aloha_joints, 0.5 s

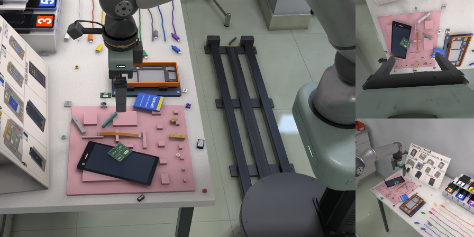R joints -10 33 0 72 0 75 10, 628 103 176, 0 0 -100, 0 -100 0, 110. Torso joints 414. Camera 645 897 918, -13 -68 -72, -99 10 8
[-0.170, 0.579, 0.005, 1.257, -0.003, 1.306, 0.175, 1.00, 0.414]

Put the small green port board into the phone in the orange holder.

[-0.067, 0.592, -0.011, 1.204, 0.005, 1.345, 0.065, 0.23, 0.414]
